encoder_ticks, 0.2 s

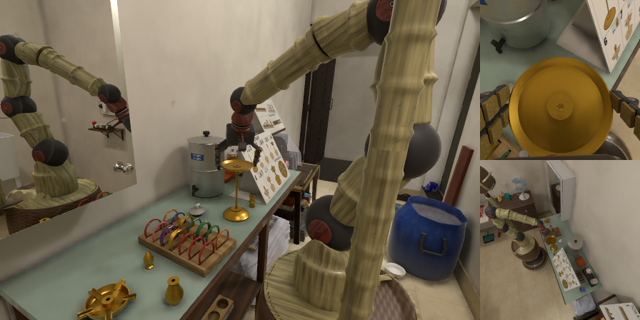R joints 21 -27 26 120 -25 39 51, 403 -226 220, 28 -40 -87, -82 -57 0, 124. Torso joints 32. Base. Camera 8 547 501, 42 -86 -29, -89 -45 2
2293,1740,2342,3414,1761,2494,2625,124,32,0,0,2048

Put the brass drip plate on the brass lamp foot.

2313,1757,2350,3404,1759,2470,2613,116,32,0,0,2048
